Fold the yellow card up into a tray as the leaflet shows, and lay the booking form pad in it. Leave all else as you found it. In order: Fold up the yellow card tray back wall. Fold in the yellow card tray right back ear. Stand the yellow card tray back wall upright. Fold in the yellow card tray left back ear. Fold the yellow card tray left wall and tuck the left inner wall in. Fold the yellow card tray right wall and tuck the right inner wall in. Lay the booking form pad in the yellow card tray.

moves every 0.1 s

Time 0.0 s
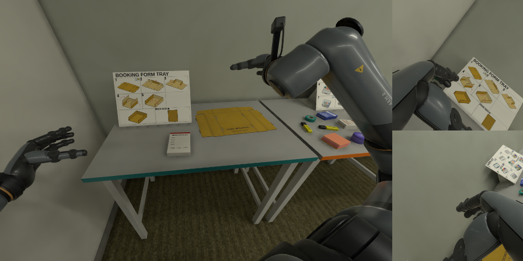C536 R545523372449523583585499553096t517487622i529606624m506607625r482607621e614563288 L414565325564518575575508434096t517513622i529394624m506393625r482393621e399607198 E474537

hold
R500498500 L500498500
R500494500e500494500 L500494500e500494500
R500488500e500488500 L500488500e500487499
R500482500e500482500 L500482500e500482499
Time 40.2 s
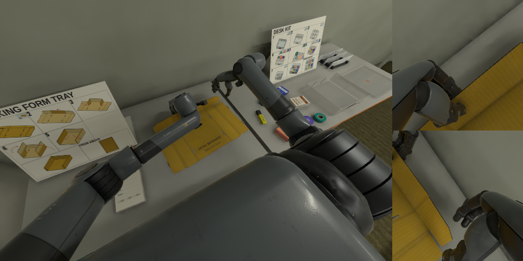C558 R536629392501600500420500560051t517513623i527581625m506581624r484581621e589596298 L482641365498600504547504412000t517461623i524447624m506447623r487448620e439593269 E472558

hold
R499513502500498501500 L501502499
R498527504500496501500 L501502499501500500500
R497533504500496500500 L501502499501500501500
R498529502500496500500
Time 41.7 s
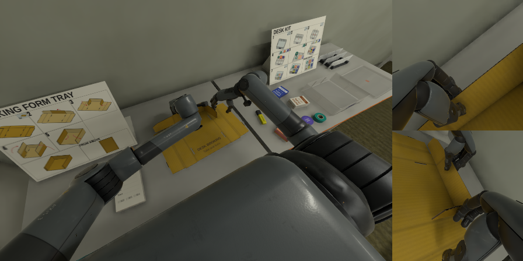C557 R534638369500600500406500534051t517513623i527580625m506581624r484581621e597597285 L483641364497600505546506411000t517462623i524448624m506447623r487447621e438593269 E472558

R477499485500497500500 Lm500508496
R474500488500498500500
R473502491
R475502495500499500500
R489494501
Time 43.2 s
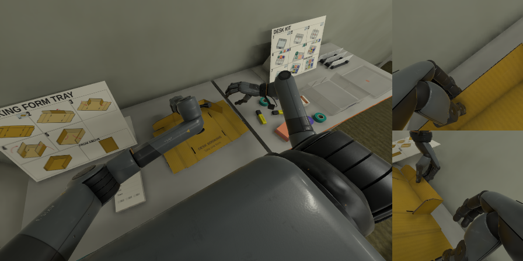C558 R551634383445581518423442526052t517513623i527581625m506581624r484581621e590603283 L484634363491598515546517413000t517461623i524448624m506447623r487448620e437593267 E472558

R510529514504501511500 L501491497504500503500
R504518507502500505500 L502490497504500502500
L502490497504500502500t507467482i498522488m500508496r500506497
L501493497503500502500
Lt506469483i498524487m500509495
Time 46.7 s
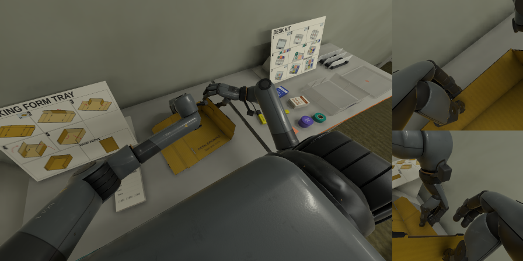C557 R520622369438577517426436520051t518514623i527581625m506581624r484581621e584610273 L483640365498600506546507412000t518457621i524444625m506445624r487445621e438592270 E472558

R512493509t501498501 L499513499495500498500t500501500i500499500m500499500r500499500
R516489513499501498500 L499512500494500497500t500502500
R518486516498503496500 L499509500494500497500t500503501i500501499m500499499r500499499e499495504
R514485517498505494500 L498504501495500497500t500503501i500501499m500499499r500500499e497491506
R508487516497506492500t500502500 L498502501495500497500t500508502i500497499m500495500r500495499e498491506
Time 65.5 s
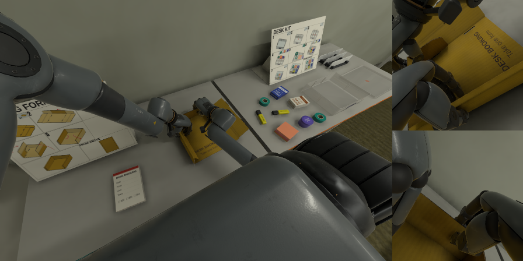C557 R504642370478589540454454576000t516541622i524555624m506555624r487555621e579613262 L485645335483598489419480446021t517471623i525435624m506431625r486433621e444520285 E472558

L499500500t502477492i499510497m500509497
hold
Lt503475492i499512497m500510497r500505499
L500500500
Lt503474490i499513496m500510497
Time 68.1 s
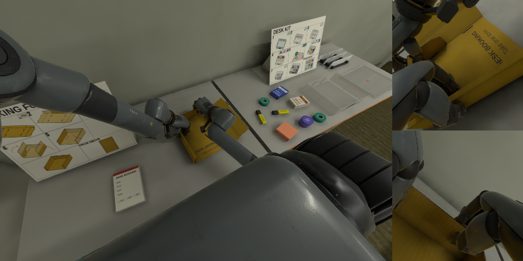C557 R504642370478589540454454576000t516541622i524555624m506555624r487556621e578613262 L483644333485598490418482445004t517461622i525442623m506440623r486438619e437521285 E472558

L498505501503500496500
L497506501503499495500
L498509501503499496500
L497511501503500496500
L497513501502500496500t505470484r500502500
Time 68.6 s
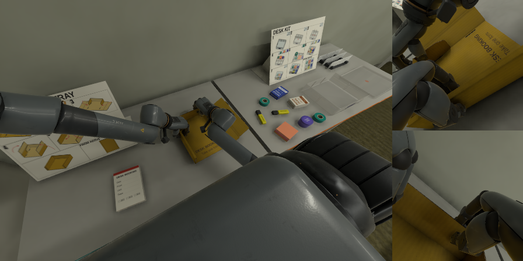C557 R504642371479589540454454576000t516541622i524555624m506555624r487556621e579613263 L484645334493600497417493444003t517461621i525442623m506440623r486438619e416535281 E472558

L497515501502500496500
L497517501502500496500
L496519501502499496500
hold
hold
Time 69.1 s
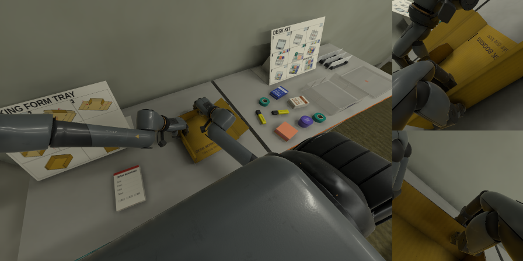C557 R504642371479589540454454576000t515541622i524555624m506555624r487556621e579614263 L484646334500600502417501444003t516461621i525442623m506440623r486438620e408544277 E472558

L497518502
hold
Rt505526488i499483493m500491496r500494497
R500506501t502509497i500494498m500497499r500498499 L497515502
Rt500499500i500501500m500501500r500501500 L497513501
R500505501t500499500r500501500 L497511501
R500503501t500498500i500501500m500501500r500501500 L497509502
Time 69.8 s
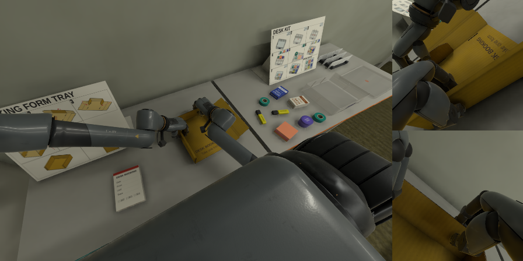C557 R504642371479589540454455576001t516540622i524558625m506557625r486558622e579613262 L483645334500600502417501444003t516461621i525442622m506440623r486438620e407544277 E472558

R500502502t500497500i500501499m500502499r500502500 L497507502
R500501502t500493500i500504499m500505499r500505499 L497505501499500500500
R500499501t501486500i501511499m500512499r499509499
R500496501t501487501i501513500m500511501r499510499 L498505501
R500488500i501508501m500507501
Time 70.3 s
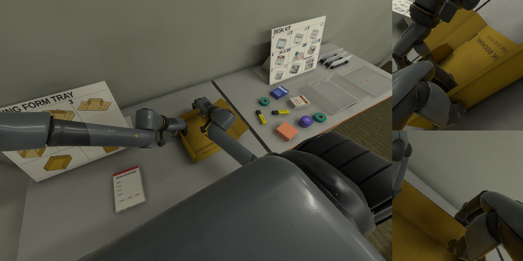C557 R504642370479589540454455577024t516528623i525568624m506568624r486567621e579613261 L483645333500600501417501444003t516461621i525442623m506440623r486437620e408543276 E472558

R500479501r500504500
R501468501
R506461501502499501500e519490510
R526470500507497501500
R547485500511493501500
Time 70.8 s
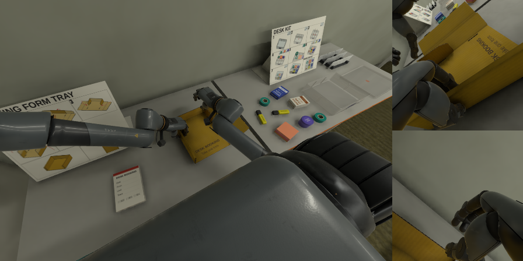C557 R510625370477587544453451573030t516524623i526571625m506570625r485571621e588608263 L484645333501600501417501444003t516461621i525442623m506440623r486437620e408543276 E472558

R559496500512488502500
R561503500511484503500
R554505501506480504500 Lr500504499
R545504503502478503500e543420534
R540504504499476502500e524427545
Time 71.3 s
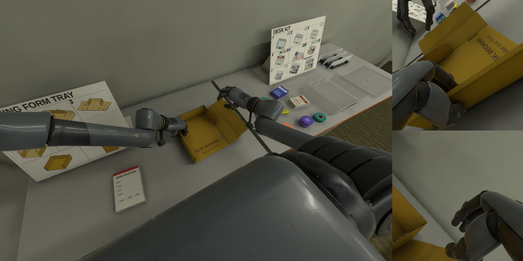C557 R538624370458578547437438547030t516524623i526570625m506570625r485571621e616574266 L483645334500600501417501444003t516461621i525442623m506440623r486438620e407543276 E472558

R539505503496473502500e508438553
R538505505495472502500e495456555
R537507506494473501500e487483549
R531516505495478500500e485510535
R519531502497486500500e485529522
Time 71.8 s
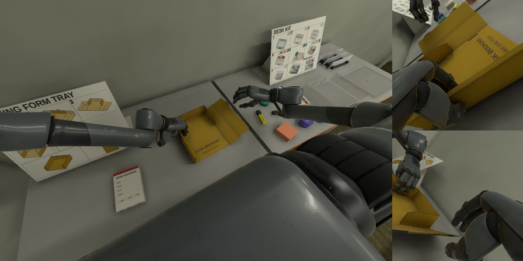C557 R557628371440579516423438517030t516524623i526570625m506570625r485571621e615558290 L483645333500600501417501444003t516461621i525442623m506440623r486438620e408543276 E472558

R507538500498493500500
R500533499
R498522500499499499500
hold
hold
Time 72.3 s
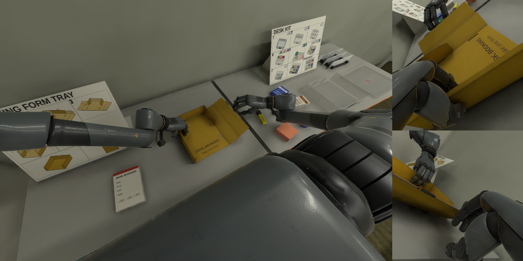C557 R558642370439579510422438513030t516524623i526570625m506570625r485571621e610570295 L483645334500600501417501444003t516461621i525442623m506440623r486438620e408543276 E472558

R499501500
hold
hold
hold
R501501502
hold
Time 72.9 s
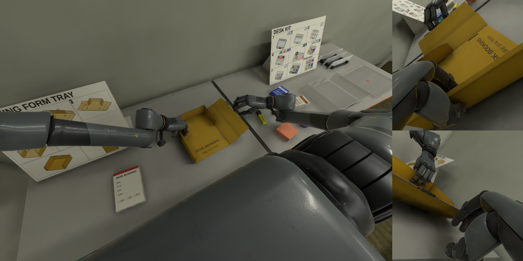C557 R558642370440579511422439513030t516524623i526570625m506570625r485571621e609570295 L483645334500600501417501444003t516461621i525442623m506440623r486438620e408543276 E472558

hold
hold
R488498497500499500500
R478495493
R478489492500499500500
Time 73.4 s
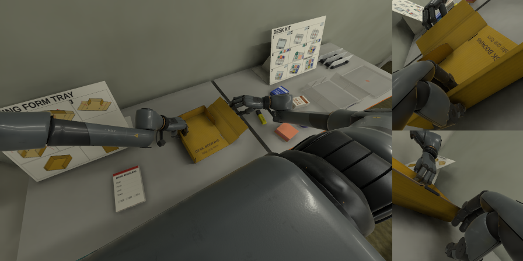C557 R552640368440579510422439513030t516524623i526570625m506570625r485571621e610569294 L483645334500600501417501444003t516461621i525442623m506440623r486438620e407543276 E472558

R481484492
R482481491
R482481491
R481483490
R479486489i500500499
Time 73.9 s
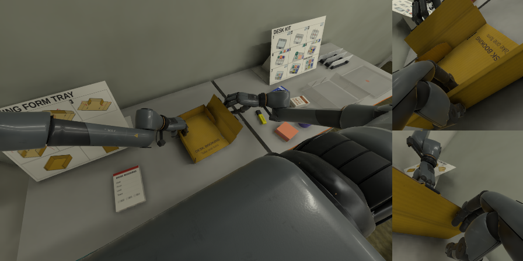C557 R544631364440579510422439512029t516524623i526570625m506570625r485571621e614560291 L483645334500600501417501444003t516461621i525442623m506440623r486438620e408543276 E472558

R478489488
R478492488
R478495489500499499500
R480498490500498497500i500502501
R481501492499496494500
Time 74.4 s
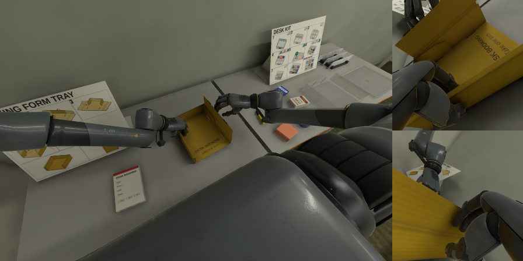C557 R532627357441580509420441511029t516524623i525568624m506570625r485571621e615556290 L483645334500600501417501444003t516461621i525442623m506440623r486438620e407543276 E472558

R483504493499493491500i500503501
R485507495499490490500
R487510497499487488500i501508502
R490513499500486487500i501511503
R493515501500487487500i501512502
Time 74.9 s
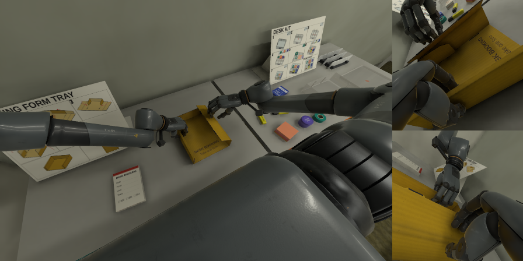C557 R525632355460592498409460493028t516524624i525567624m506570625r485571621e611553300 L483645334500600501417501444003t516461621i524443623m506440623r486438620e407542276 E472558

R494515502501487487500i501511502
R495514503502487487500
R496514503503487487500
R497514502503488486500i500496499
R497515502503490485500i499494499m500503502
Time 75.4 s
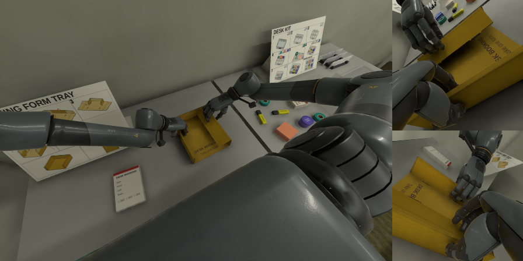C557 R523637356483598496406482470031t516524623i526574625m506569623r485571621e604555310 L483645334500600501417501444003t516461621i524443623m506440623r486438620e408542276 E472558

R497516502504492484500
R498517501505493483500m500501502
R499516501506494482500
R500516501506497482500
R500514501506499484500i500499500m500497500
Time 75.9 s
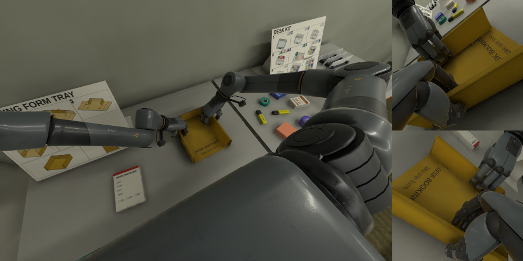C557 R523644356513599506409515461031t516524623i526571625m506573625r485571621e598555317 L483645334500600501417501444003t516461621i524443623m506440623r486438620e408542276 E472558

R500509501504500490500m500496500
R501504502r500499501
hold
Rr500499500
Rt500502500m500497499
Rt500505500m500498499
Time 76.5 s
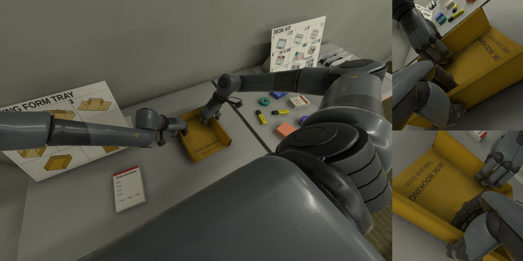C557 R522645356519598508410521461030t517524623i526570625m506571625r485570621e596555318 L483645334500600501417501444003t516461621i524443623m506440623r486438620e408542276 E472558

hold
Rt500504500
Rt501505499i500496499m500497499r500499500
R502501502i500495499
Rt501506498i500494499m500495499
Rt501507498r500498500
Rt501508498
R503500502t501509498i500494499m500495499 Lt507470484
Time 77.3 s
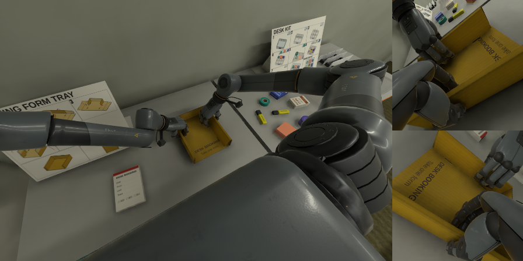C557 R523645356519598508410521461025t517528623i525569625m506570625r485570621e596555318 L483645334500600501417501444003t516461621i524442623m506440623r486438620e408542276 E472558

Rt501510498i499493499r500497499
Rt501511497i499493498m500494498
hold
Rt501512497i499492498m500493498
R502500502t501513496i499492498
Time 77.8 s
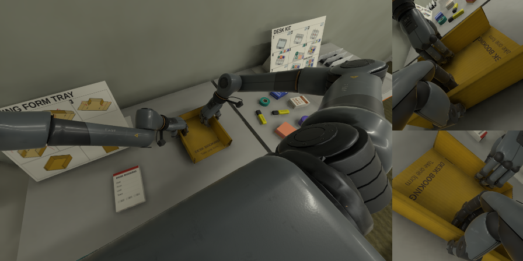C557 R523645356519598508410521461023t517529623i525568624m506570624r485569621e596555318 L483645334500600501417501444003t516461621i524443623m506440623r486438620e408542276 E472558

R502499502
Rt502515496i499490498m500493498
hold
R503500502t502516495i499489497m500492498r500497499
Rt502517495
Rt502518494i499488496m500491497
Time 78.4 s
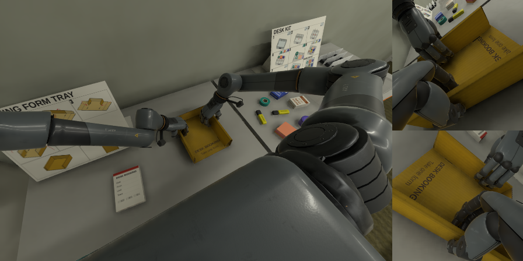C557 R523645356519598508410520461022t517530623i525568625m506570625r485569621e596554318 L483645334500600501417501445003t516461621i524442623m506440623r486438620e408542276 E472558

hold
R503499503t502520493i499487496m500490497
hold
Rt502521493i499486496r500496499
Rt503522492i499485496
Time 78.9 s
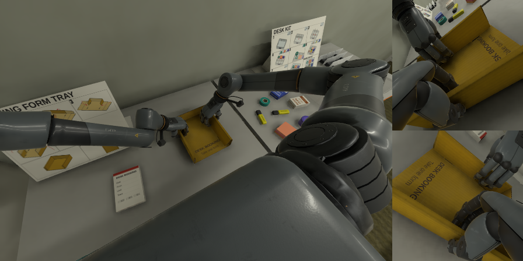C557 R523645356519598508410520461021t516531623i525567624m506570625r485569620e596554318 L483645334501600501417501445003t516461621i525442623m506440623r486438620e408542276 E472558

R503500502
Rt503523491i499484495m500489496
R503500502t503524491m500488496
hold
R503499503t503525490i499482494r500495499
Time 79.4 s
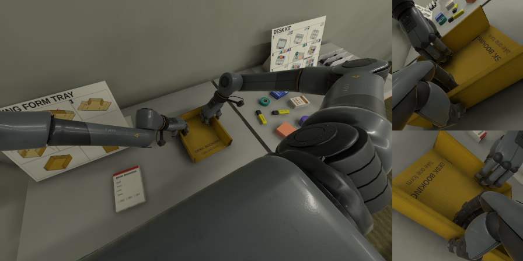C557 R524644356519598508410520461019t516532622i525567624m506569625r485569620e596554318 L483645334501600501417501445003t516461621i524442623m506440623r486438620e408542276 E472558

Rt504526489i499481494m500487496
hold
Rt504526489i499481494m500487496r500495499
hold
Rt503525489i499482493m500489496r500495499
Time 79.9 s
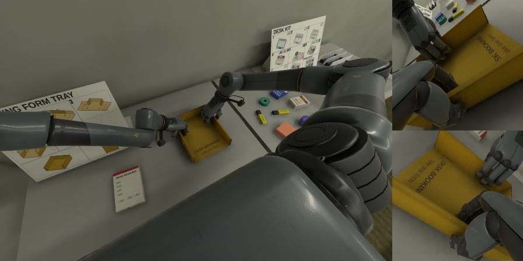C557 R525644357519598508410521461005t517539620i525560623m506562623r486564619e596554318 L483645334500600501417501444003t516461621i524443623m506440623r486438620e407542276 E472558

Rt504525488i499484493m500490496r500498500
R499500500t504527487i499483493r500498500
Ri499483493m500490496r500498500
Rt505528487i499482493m500489496r500497500
R499502500499500502500
R500504501498500504500
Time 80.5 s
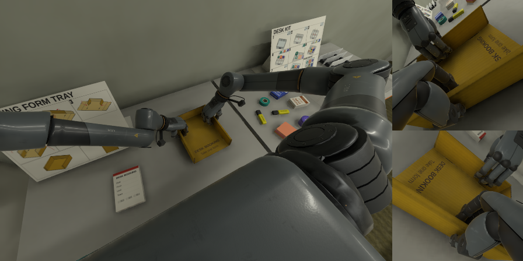C557 R525645357517598507410518461004t516539621i525559624m506561624r486563620e596554317 L483645334500600501417501444003t516461621i524443623m506440623r486438620e408542276 E472558

R500505501498500505500t505528485r500496499
R500506501498501505500
R500507501498501505500
R500509501498500505500
R500511501498500504500
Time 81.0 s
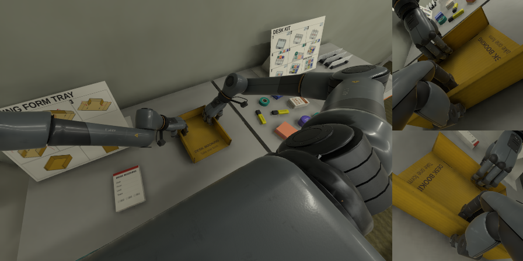C557 R525646358507600504408508461003t516539621i525558623m506560624r486562620e597557317 L483645334500600501417501444003t516461621i524442623m506440623r486438620e408543277 E472558

R501513501497500504500t505530485m500491496
R501515501497500505500
R501516501498500504500
R501516500
R500516500499500500500
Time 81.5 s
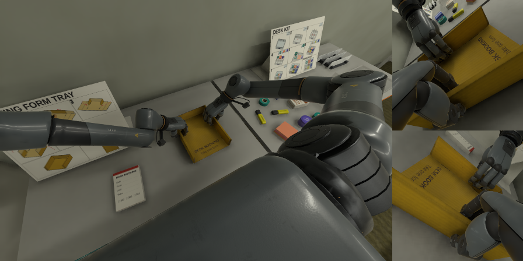C557 R525647358499600501408500460003t516540621i525558623m506560623r486562620e598559316 L483645335500600502417501444003t516461621i525442623m506440623r486437620e408543277 E472558

hold
hold
L499502503500500500500
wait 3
R500514500t505526488i499486494m500493497 L499503501t506474488i499513495m500508497
R500512500t502511496i500494498m500497499r500499500 L499504500499499500500t503488496i500506498m500503499r500502500
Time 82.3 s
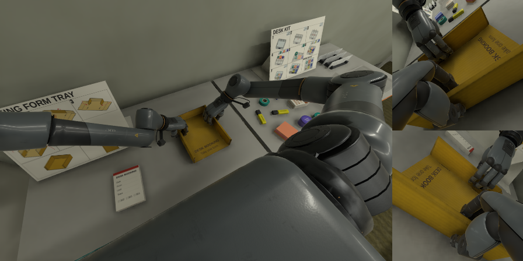C557 R525647358499600501408500460003t516539621i525558623m506560623r486562620e598559316 L483645335500600502417501445003t516461621i525442623m506440623r486437621e407543277 E472558

R500511500t500499500i500501500m500501500r500501500 Lt500501500i500499500m500499500r500499500
R500509500t500499500 Lt500501500r500499500
R501505500t500499500i500502500m500502500r500502500 L499504500499500501500t500502500i500499500m500499500r500498500
R502502501t500500499i500503501m500503501r500503500 Lt500502500i500499500m500498500r500498500
R502501500t500496500i501506501m500506501r500505500 L500501500t500505500i500496500m500496500r500496500
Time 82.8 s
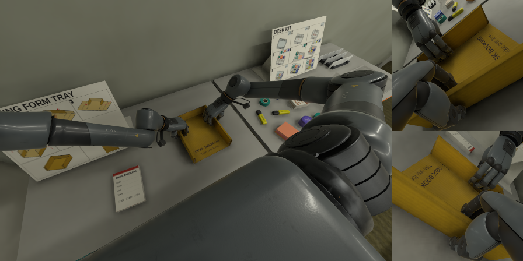C557 R525647357500600500408500460008t516536621i525559623m506562623r486564620e598559314 L483646333499600501417500444009t516464622i525439623m506437624r486435621e408543276 E472558

R501499500t501486502i501515502m500513501r499510500 Lt500513501i501487501m500488500r499490500
R501498500t501481502i502523501m500516500r499515501 L500499501t501519502i502478501m500483501r499486500
R501497500t501478502i503529500m500522500r498517501 Lt501521502i502479501m500482501r499484500
R501497500t500479501i502522500m500519501r498518500 L500499500t500517501i501486500m500487500r499487500
R501496500t500480500i501515500m500517500r498518500 L500498500t500511500i500495500m500494500r499493500
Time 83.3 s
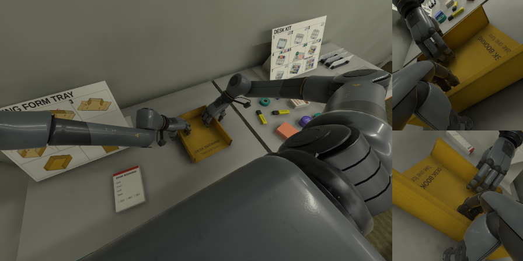C558 R526646357500600500408500460061t517511624i528591624m506587624r484585621e599558314 L483645333499600501417500444055t517487624i527415625m506416625r484416621e408542276 E472558

R500489500499501501500t500483500i501511500m500515500r498517500 L500492500501500499500
R499482500499501502500t501482498i501508500m500515500r499513500 L500484500501500498500
R498474499499501503500m500511500r499508500 L500475500501501497500
R496468499499502504500i500504499r499506500 L498468500502501497500
R483469495500502508500 L492463498504499495500
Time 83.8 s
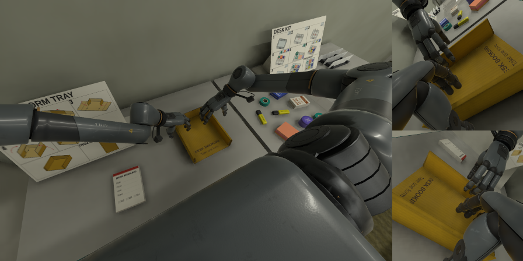C558 R525635357495600499407495463096t517488622i529604624m506607624r482605621e601552312 L483635334503600503417504445062t517492624i527414625m506414625r484414621e406535273 E472558

R468476490501502513500t500499500 L484461497505498493500
R455486485503502515500 L470462494507496492500
R448494482504503516500 L460463493509495490500
R446496479504504517500 L456465492509495489500
R447495476503504516500 L456465491509495489500
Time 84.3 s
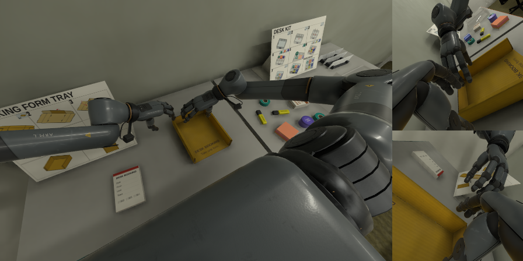C558 R500627349469595505410472466096t517487622i529606623m506607624r482607621e602557311 L467614332519597518424526441062t517492624i527414625m506414625r484414621e386532251 E472558

R448494474502504514500 L457465491510494489500
R449493473502505513500 L457465492510494489500
R450493470501505511500 L457465492509495488500
R451493467501505508500 L457465492509495488500
R452493465501504506500 L457466493509494489500
